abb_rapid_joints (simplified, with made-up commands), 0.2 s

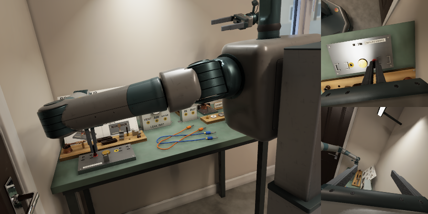R joints 58 40 7 111 -71 82 -25, 549 -245 562, 34 94 -7, 91 -30 28, 128. L joints 69 68 -75 92 -98 86 -167, 575 524 57, 0 0 -100, 18 98 0, 8. Torso joints 740. Base. Camera -408 618 546, 85 -41 -32, -46 -88 -10
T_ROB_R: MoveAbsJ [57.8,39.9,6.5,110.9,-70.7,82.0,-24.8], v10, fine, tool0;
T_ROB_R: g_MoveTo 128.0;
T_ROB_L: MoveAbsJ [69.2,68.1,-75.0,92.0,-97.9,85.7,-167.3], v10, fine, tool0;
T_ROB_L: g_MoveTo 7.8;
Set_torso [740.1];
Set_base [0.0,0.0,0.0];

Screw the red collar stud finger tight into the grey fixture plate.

T_ROB_L: MoveAbsJ [69.3,68.1,-75.0,92.0,-97.8,85.9,-167.8], v10, fine, tool0;
T_ROB_L: g_MoveTo 18.8;
Set_base [0.1,0.0,0.0];
